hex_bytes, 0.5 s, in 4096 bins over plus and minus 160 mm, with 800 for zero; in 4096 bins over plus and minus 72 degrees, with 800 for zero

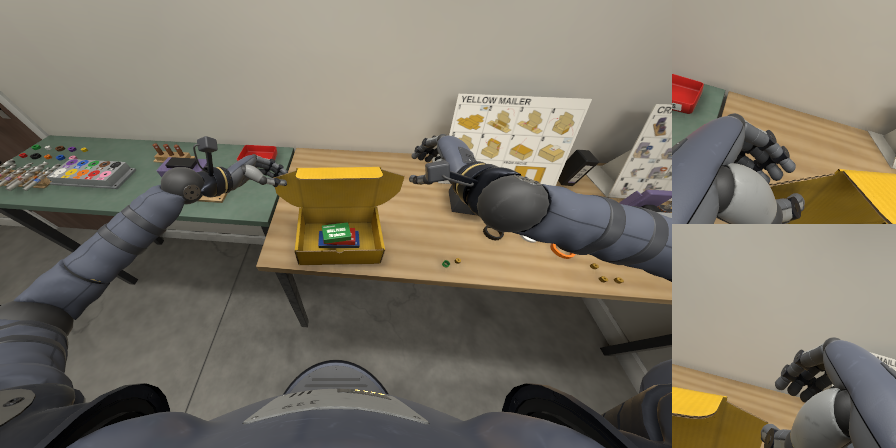R 174 306 394, -32 77 55, 22 -51 83, 37, tips 15 22 124, 21 73 125, 4 76 125, -12 75 122, -27 77 109. L -144 391 461, 86 50 11, 14 -1 -99, 21, tips 15 -29 124, 21 -65 125, 4 -65 125, -12 -66 122, -27 -68 110. Base. Head 0 52. Camera 1449, 0 79 61, 100 0 0

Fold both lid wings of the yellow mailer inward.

5EC86596F961948945B557FA82C7FD7FF7D67F97FF7C87FD8017C88008017D880078B7EE73D8217147F0C3A8008008008008008008008008008067EF7FF800800800800800800800800
